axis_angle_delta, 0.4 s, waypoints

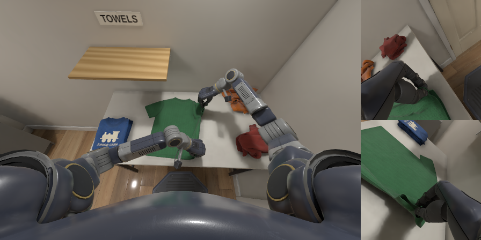R 554 -144 94, 0 0 -100, 9 100 0, 0, tips 15 43 125, 22 53 126, 3 49 126, -13 47 122, -27 49 109. L 261 -84 39, 0 -1 -100, 7 100 0, 0, tips 15 -40 125, 22 -53 126, 8 -51 126, -13 -47 122, -28 -49 109. Base. Head 0 60. Camera 100 -1 695, 50 0 -87, 0 -100 0

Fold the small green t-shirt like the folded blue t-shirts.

right position: 0.0 -0.9 -0.5; rotation: 0.07 0.12 -0.99 0.5; thumb: 0.6 4.3 -2.6; index: -0.3 -2.5 -1.3; middle: 0.2 -1.4 -0.8; ring: 0.0 0.0 0.0; little: 0.0 0.0 0.0
left position: 0.0 -0.3 -0.2; rotation: 0.42 0.05 -0.91 0.5; thumb: 0.6 -4.4 -2.6; index: -0.3 2.7 -1.3; middle: -0.3 1.2 -0.7; ring: 0.0 0.0 0.0; little: 0.0 -0.1 0.0
head: -0.1 -0.1
